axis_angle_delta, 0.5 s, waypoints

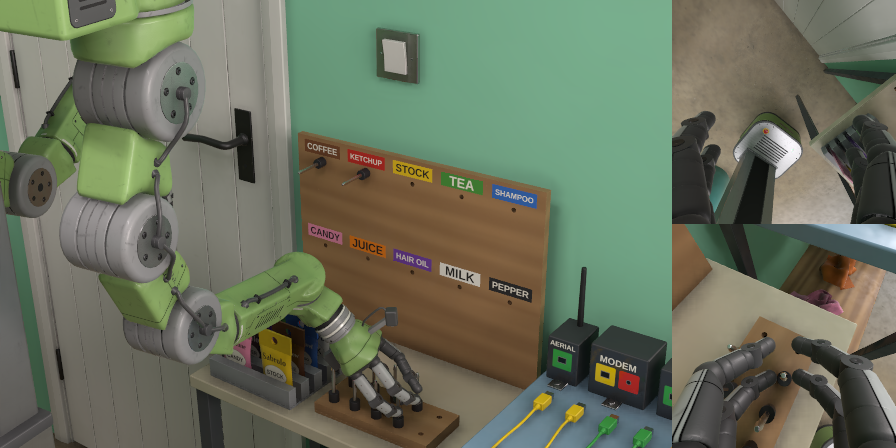R 460 -328 73, 26 -59 -76, -91 -41 0, 15, tips 18 -15 147, 18 15 147, -18 16 147, -18 -16 146. L 516 274 266, 0 0 -100, 63 -78 0, 126, tips 18 74 147, 18 -74 147, -18 -74 147, -18 74 147. Base. Camera -792 -1027 1011, 76 50 -41, 54 -84 -3

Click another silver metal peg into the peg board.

right position: 0.0 0.0 -1.0; rotation: 0.61 -0.59 0.53 0.2; gripper: 1.1; thumb: 0.0 0.3 0.0; index: 0.0 -0.3 0.0; middle: 0.0 -0.4 0.0; ring: 0.0 0.2 0.0
left position: 0.0 0.0 0.0
base: 0.0 0.0 0.0
